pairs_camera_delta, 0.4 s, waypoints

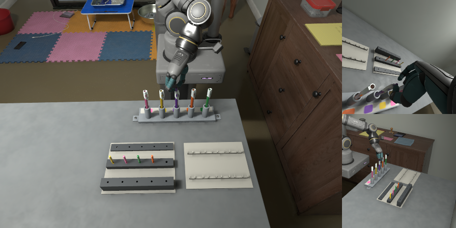R 14 -75 639, -4 68 74, -64 55 -54, 7, tips 14 25 91, 15 53 92, 6 36 61. Base. Camera 602, -2 -62 -79

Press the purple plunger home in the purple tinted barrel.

position x=+0 y=+2 z=+3 rotation rx=-0.4 ry=-0.1 rz=+0.0 grip=-1 thumb thumb_x=+0 thumb_y=+0 thumb_z=+0 index index_x=+0 index_y=+0 index_z=+0 middle middle_x=+0 middle_y=+0 middle_z=+0 | base forward=+0 left=+0 turn_left=+0.0
